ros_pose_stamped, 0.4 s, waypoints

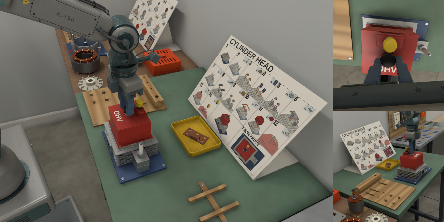R 438 -99 974, 0 0 -100, -1 -100 0, 28. Base. Camera 188 -606 1454, 46 59 -66, 81 -58 5
pose: {position: {x: 0.4385, y: -0.0992, z: 0.9735}, orientation: {x: 1.000, y: -0.006, z: 0.001, w: 0.002}}
gripper: {position: 0.0281}
base: {forward: 0.0000, left: 0.0000, turn_left: 0.000}

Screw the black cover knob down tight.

pose: {position: {x: 0.4407, y: -0.0961, z: 0.9734}, orientation: {x: 0.903, y: -0.430, z: 0.004, w: 0.001}}
gripper: {position: 0.0152}
base: {forward: -0.0001, left: 0.0000, turn_left: 0.000}
